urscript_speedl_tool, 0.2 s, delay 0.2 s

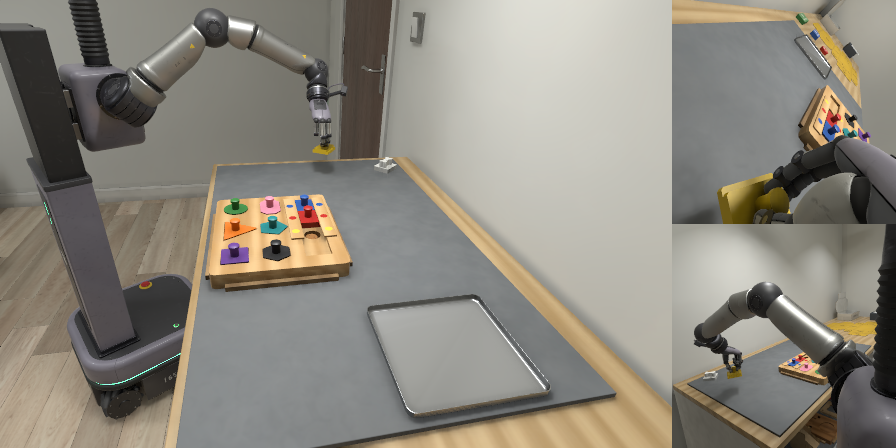R -23 346 1117, 0 100 0, 15 0 -99, 10, tips 13 27 104, 19 50 105, 5 50 105, -9 35 50. Base. Camera 1250, 2 48 88, 100 -3 0

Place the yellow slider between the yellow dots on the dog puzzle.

speedl(in_tool([-0.049, 0.225, -0.003, 0.06, 0.08, -0.28]), a=5)
rq_move(255)
set_thumb([0.000, 0.000, 0.000])
set_index([0.000, 0.000, 0.000])
set_middle([0.000, 0.000, 0.000])
set_ring([0.000, 0.000, 0.000])
set_base([0.000, 0.000, 0.00])
